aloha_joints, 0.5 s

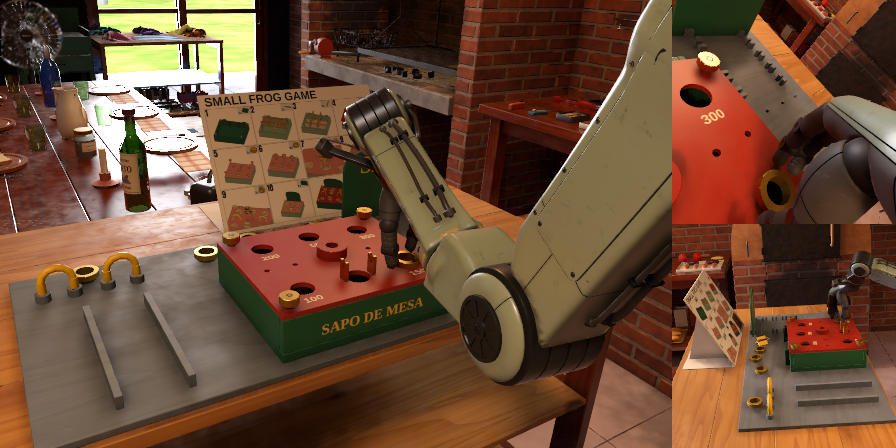R joints -5 20 92 -32 -92 54, 669 -51 113, 0 0 -100, 56 -83 0, 50, tips 19 22 149, 31 90 150, 8 91 150, -13 50 70. Torso joints 830. Base. Camera -122 308 522, 88 -27 -39, -28 -96 3
[-0.081, 0.354, 1.611, -0.555, -1.607, 0.940, 0.43, 0.019, 0.022, 0.149, 0.031, 0.090, 0.150, 0.008, 0.091, 0.150, -0.013, 0.050, 0.070, 0.830, 0.000, 0.000, 0.000]

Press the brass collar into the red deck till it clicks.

[-0.085, 0.357, 1.637, -0.557, -1.633, 0.927, 0.29, 0.019, 0.030, 0.149, 0.031, 0.081, 0.150, 0.008, 0.083, 0.150, -0.013, 0.049, 0.080, 0.830, 0.000, 0.000, 0.000]
